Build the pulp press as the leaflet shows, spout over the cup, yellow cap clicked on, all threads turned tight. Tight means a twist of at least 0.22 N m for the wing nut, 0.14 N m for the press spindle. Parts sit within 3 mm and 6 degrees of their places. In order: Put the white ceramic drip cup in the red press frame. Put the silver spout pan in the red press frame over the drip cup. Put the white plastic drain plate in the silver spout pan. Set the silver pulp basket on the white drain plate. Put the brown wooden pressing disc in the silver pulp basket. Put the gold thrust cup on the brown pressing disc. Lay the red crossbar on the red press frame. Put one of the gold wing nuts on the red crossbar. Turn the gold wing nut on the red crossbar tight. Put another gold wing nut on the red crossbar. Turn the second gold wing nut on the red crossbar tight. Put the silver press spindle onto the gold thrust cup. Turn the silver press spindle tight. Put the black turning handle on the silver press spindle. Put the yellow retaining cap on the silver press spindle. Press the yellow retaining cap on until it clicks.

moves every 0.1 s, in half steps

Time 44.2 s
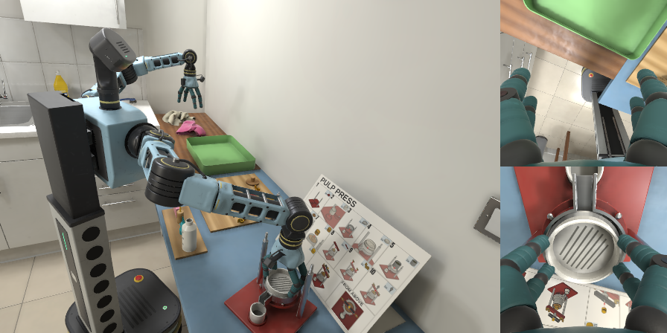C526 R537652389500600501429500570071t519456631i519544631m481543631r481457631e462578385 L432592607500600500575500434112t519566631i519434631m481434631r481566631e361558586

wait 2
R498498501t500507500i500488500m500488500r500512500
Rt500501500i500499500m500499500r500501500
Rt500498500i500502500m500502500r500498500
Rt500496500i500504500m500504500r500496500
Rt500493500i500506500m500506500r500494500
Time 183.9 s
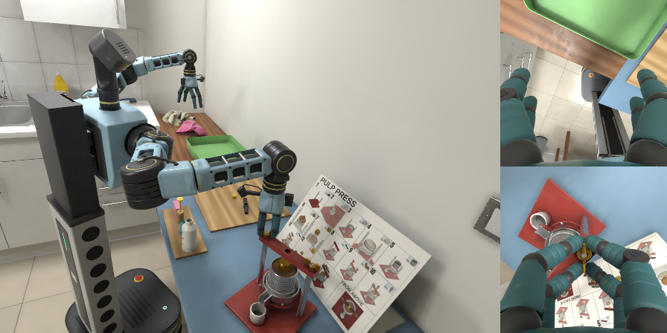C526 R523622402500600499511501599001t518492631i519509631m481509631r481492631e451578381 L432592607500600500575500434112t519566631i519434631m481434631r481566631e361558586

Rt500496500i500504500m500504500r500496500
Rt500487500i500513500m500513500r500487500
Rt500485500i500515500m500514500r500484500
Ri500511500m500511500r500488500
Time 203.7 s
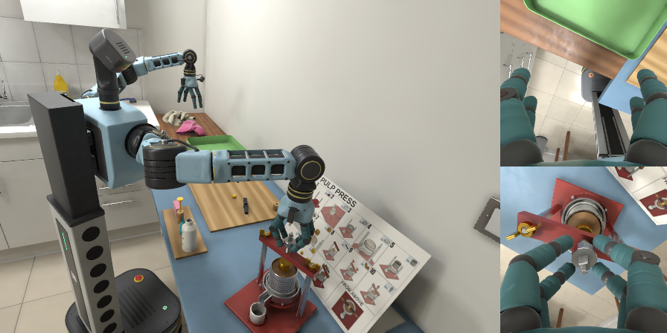C526 R537618389500600500591500458020t518482631i519518631m481518631r481482631e460569386 L432592607500600500575500434112t519566631i519434631m481434631r481566631e361558586

hold
R496498500500502500500t500505500i500494500m500494500r500505500
R496498500500504500500t500505500i500494500m500494500r500505500
R496498500500508500500t500505500i500494500m500494500r500505500
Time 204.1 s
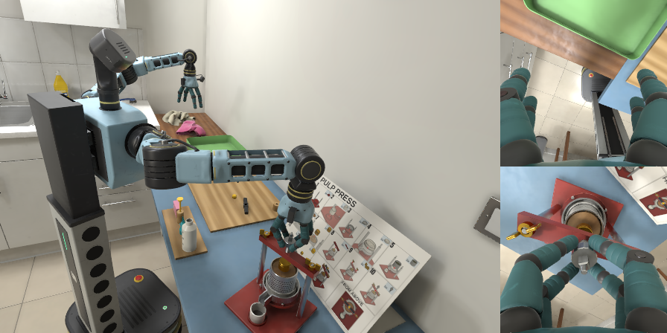C526 R537618389500600500590500457009t518487631i519513632m481512632r481487631e460569386 L432592607500600500575500434112t519566631i519434631m481434631r481566631e361558586

R496498500500516500500t500501500i500500499m500494500r500505500
R496498500500534500500m500493499r500501500
R496498500500556500500t500505498i500491497m500492497r500506498
R498498501500588500500t500509497i500486495m500488494r500510495e502496504
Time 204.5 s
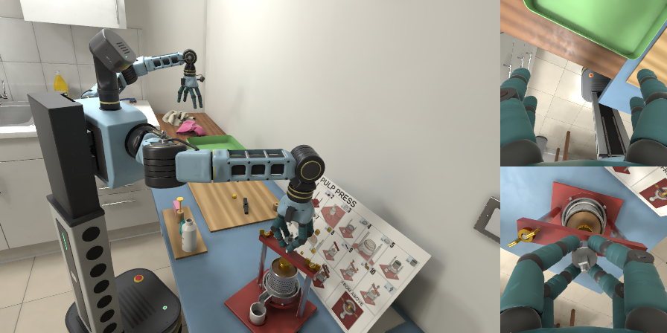C526 R537618389500600500583500445007t519489631i519512631m481509632r481490631e460569386 L432592607500600500575500434112t519566631i519434631m481434631r481566631e361558586

R496498502500616500500t500509496i500486495m500487493r500511495
R496498502499638498500t500508496i500486494m500486492r500511494
R496496502499646498500t500509496i500485493m500486492r500512494
R496496502500650500500t499509496i500484493m500486493r500513494
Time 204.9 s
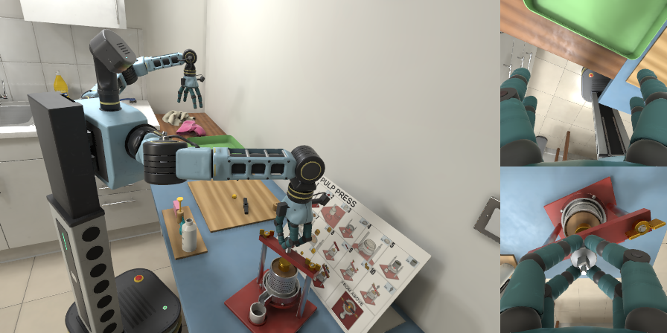C526 R537618389500600500532500405000t519492630i519508630m481507630r481493630e460567387 L432592607500600500575500434112t519566631i519434631m481434631r481566631e361559586

R496496502500650500500i500485493m500485493r500513494e501484506
R496496502500652500500t499508497
R496496502500652500500i500485493
R496496502500652500500
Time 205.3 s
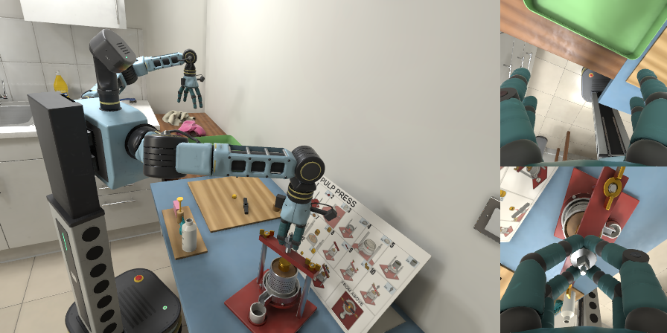C526 R537618389500600500454500411000t519493630i519508630m481506631r481493630e460564388 L432592607500600500575500434112t519566631i519434631m481434631r481566631e361558586

R496496502500650500500
R496496502498650501500
R496496502498650501500e504478512
R496496502500652500500
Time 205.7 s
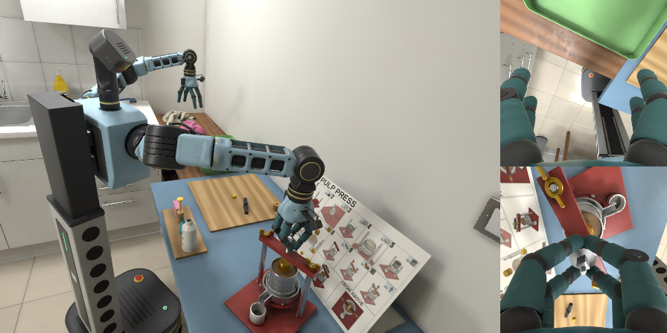C526 R537618389499600500404500471000t520493630i519507630m481506631r481492630e460560390 L432592607500600500575500434112t519566631i519434631m481434631r481566631e361558586

R496496502499652498500
R496496502499652498500
R498496501500650500500
R497496499500650500500
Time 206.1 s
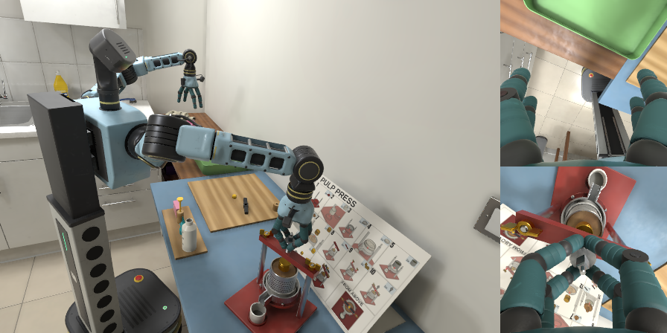C526 R537618389500600500413500550000t520493630i519507630m481506631r481492630e460555392 L432592607500600500575500434112t519566631i519434631m481434631r481566631e361558586

R497496499500650500500
R497496499500652500500e507472523
R497496499500652500500
R496496500500652500500
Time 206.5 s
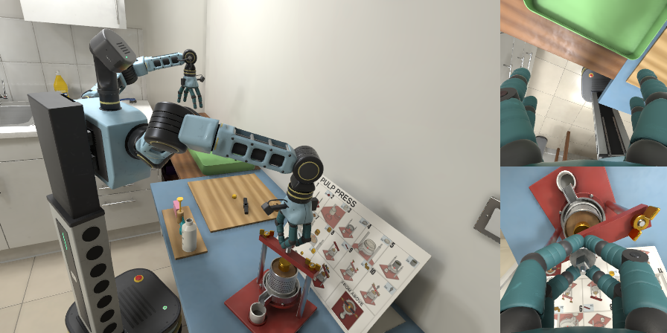C526 R537618390500600500466500594000t520493630i519507630m481506631r481492630e461551396 L432592607500600500575500434112t519566631i519434631m481434631r481566631e361558586

R496496500500650500500
R496496500500650500500
R496496500500650500500e514472533
R496496500500652500500
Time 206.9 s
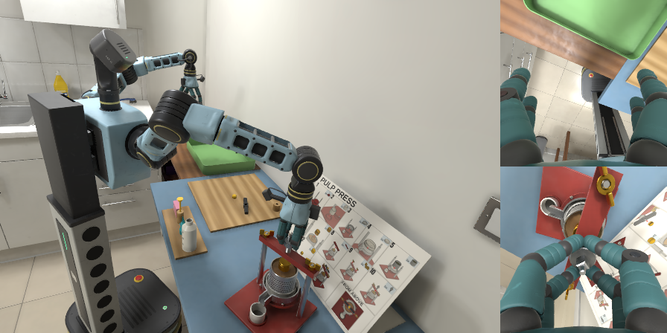C526 R537618389500600500553500585000t520493630i519507630m481506631r481492630e463546401 L432592607500600500575500434112t519566631i519434631m481434631r481566631e361558586

R496496500500644500500
R494496501500606500500
R494496501500562500500
hold
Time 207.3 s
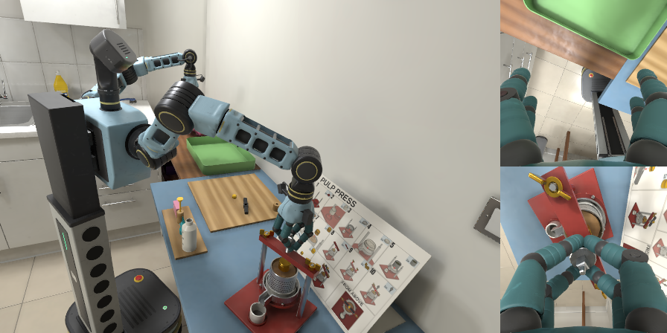C526 R537618389500600500593500537000t520493630i519507630m481506631r481492630e464542406 L432592607500600500575500434112t519566631i519434631m481434631r481566631e361559586

hold
R494496501500502500500
hold
hold
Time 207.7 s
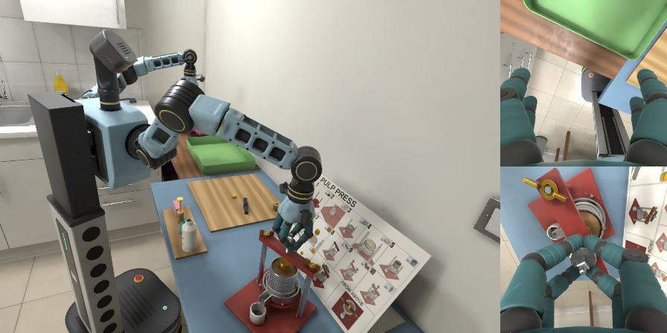C526 R537618389500600500594500533000t520493630i519507631m481506631r481492630e464542406 L432592607500600500575500434112t519566631i519434631m481434631r481566631e361559586

R494496501500498500500t499508496r500514493
R494496501500496500500t499504498i500491495m500491495r500508496
R494496501500494500500t499495500i500502499m500503499r500498499
R494496501500490500500t499489501i500510500m500511500r500490501
R494496501500478500500t499488501i500511500m500512500r500489501
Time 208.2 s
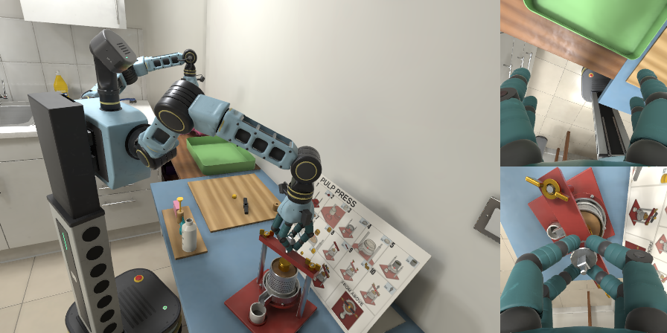C526 R537618389500600500594500535005t519489630i519511630m481509630r481490630e464542406 L432592607500600500575500434112t519566631i519434631m481434631r481566631e361559586

R496496502500460500500t499490501i500510501m500512501r500490501
R498498501500424500500t500497501i500505501r500495501
R499500498500390500500i500501500m500501500r500499500
R499500498500364500500t500502500i500499500m500499500e487532460
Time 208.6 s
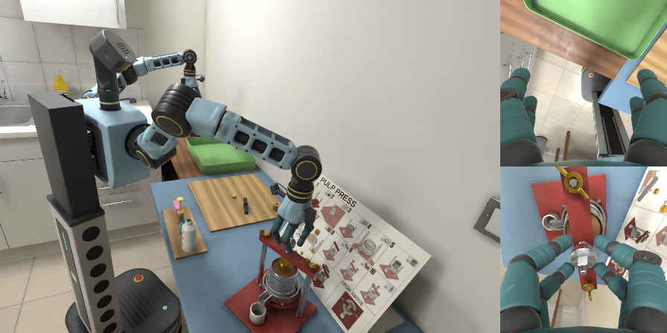C526 R537618389500600500572500570022t519481632i519519631m481520631r481481631e464544403 L432592607500600500575500434112t519566631i519434631m481434631r481566631e361559586

R497498499500352500500m500498500r500501500
R496498500500348500500
R496498500500348500500
R496498500500346500500
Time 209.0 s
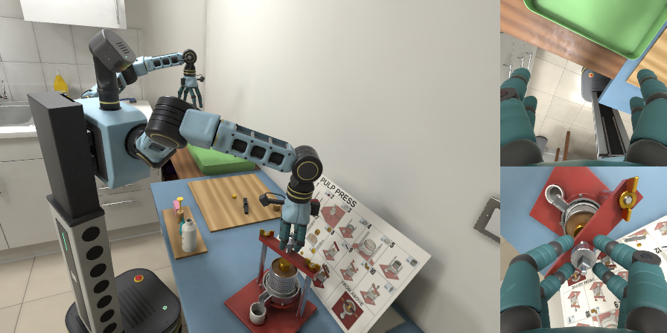C526 R536618389500600500499500600019t519482631i519518631m481518631r481482631e461549397 L432592607500600500575500434112t519566631i519434631m481434631r481566631e361558586

R497498499500346500500
R497498499500346500500
R497498499500346500500
R497498499500346500500
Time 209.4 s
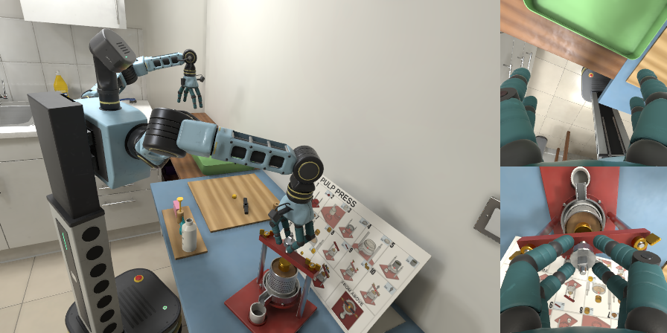C526 R537618389500600500426500567019t519482631i519518631m481518631r481482631e460554393 L432592607500600500575500434112t519566631i519434631m481434631r481566631e361558586

R497498499500346500500e498536479
R498498501500346500500
R496498502500348500500
R497498499500348500500
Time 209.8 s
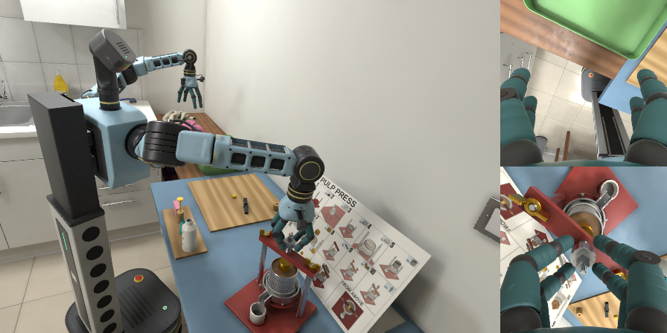C526 R537618389500600500400500492019t519482631i519518631m481518631r481482631e460559390 L432592607500600500575500434112t519566631i519434631m481434631r481566631e361558586

R496500500500346500500
R497498499502346499500
R496498500502346499500
R497498499502346499500e501530488
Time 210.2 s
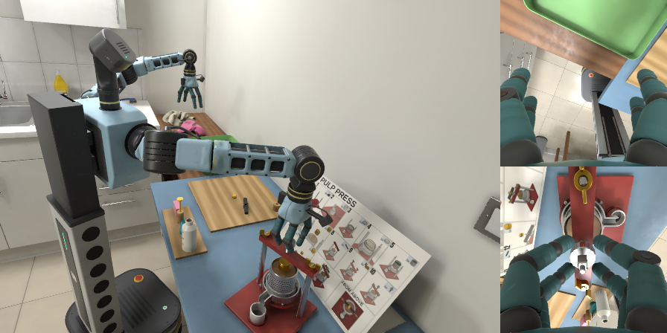C526 R536618389500600500438500422019t519482631i519518631m481518631r481482631e460562389 L432592607500600500575500434112t519566631i519434631m481434631r481566631e361558586

R496498500500346500500
R497498499500346500500
R497498499500346500500
R497498499500346500500
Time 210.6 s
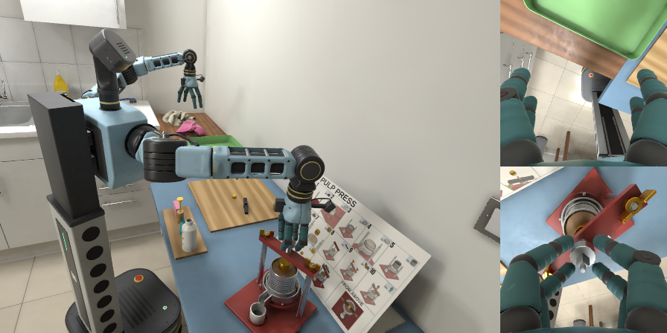C526 R536618389500600500515500401019t519482631i519518631m481518631r481482631e460566387 L432592607500600500575500434112t519566631i519434631m481434631r481566631e361558586

R496500500500346500500
R496500500500346500500
R498498501502354499500e504522494
R497498499500392500500
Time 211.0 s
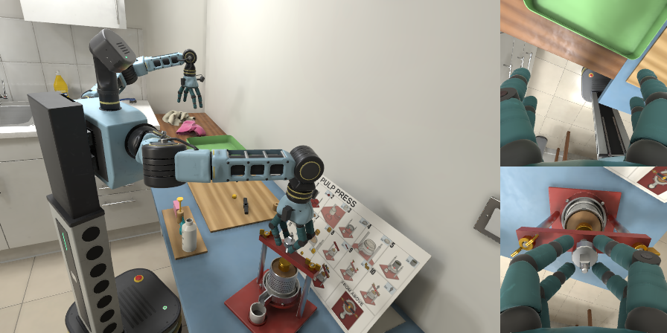C526 R536618389500600500582500442019t519482631i519518631m481518631r481482631e460569386 L432592607500600500575500434112t519566631i519434631m481434631r481566631e361558586

hold
R497498499500474500500
hold
hold
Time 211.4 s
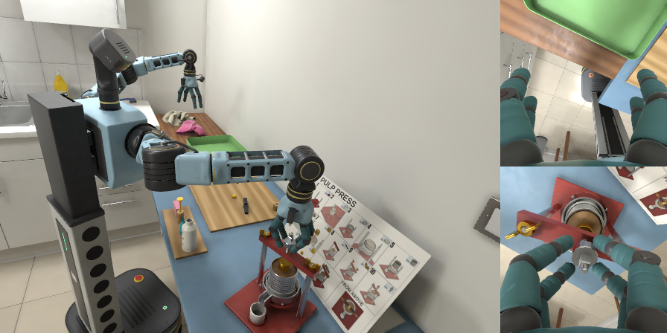C526 R536618389500600500591500458019t519482631i519518631m481518631r481482631e460570386 L432592607500600500575500434112t519566631i519434631m481434631r481566631e361558586

hold
Rt500505500i500495500m500495500r500505500
hold
R496498500500502500500t500505500i500495500r500505500
Rt500505500i500498500m500495500r500505500
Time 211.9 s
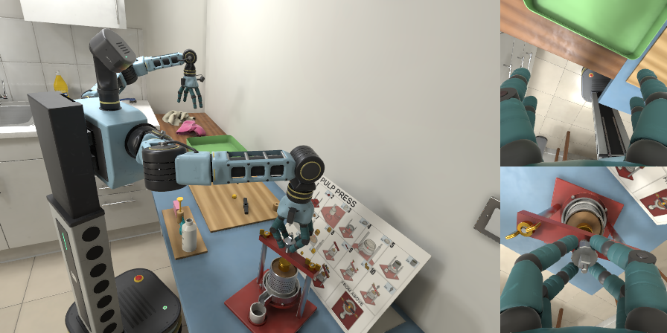C526 R536618389500600500591500458011t519487631i519514631m481513631r481487631e460570386 L432592607500600500575500434112t519566631i519434631m481434631r481566631e361558586

R496498500500508500500t500505500i500501500m500495500r500505500
R497498499500516500500t500501500r500505500
R497498499500534500500m500501500r500505500
R497498499500556500500m500501500r500505500
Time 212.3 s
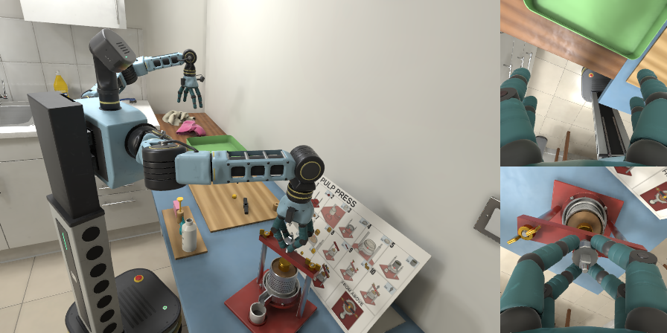C526 R536618389500600500587500452011t519488632i519516631m481511631r481491631e460570386 L432592607500600500575500434112t519566631i519434631m481434631r481566631e361558586

R498500501500588500500t500505498i500495498m500495498r500504498
R498500501499618498500t500510496i500488496m500488495r500509495
R498498501499638498500t500513494i500483493m500483492r500513492
R498498501500646500500m500485493r500513493e498486505
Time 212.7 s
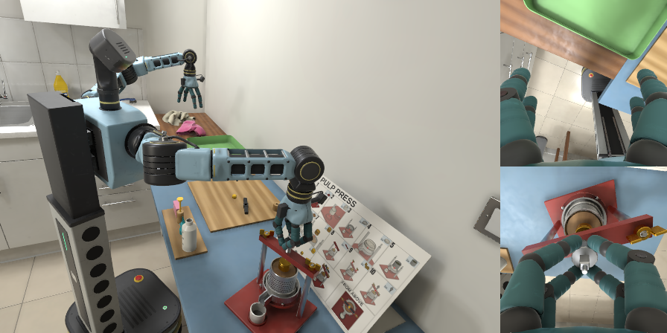C526 R536618389500600500542500409004t519491630i519512630m481507630r481495630e460568387 L432592607500600500575500434112t519566631i519434631m481434631r481566631e361558586

R497496499500650500500m500487494
R496496500500650500500t499510496r500512494
R497496499500650500500
R497496499499650498500
